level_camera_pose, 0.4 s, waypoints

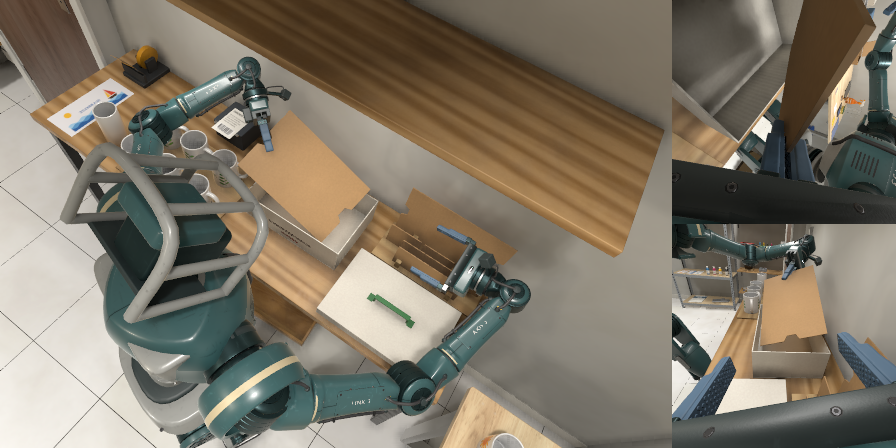R 318 878 458, -77 21 60, 53 -30 79, 110. L -84 920 772, 30 55 -78, 8 -83 -56, 2. Base. Camera 1149, 9 86 50, 99 -11 0
R580720364423521560553470579110 L479730443530555422508417444002 B500500500

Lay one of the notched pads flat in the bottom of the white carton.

L484743440528554420522416451000
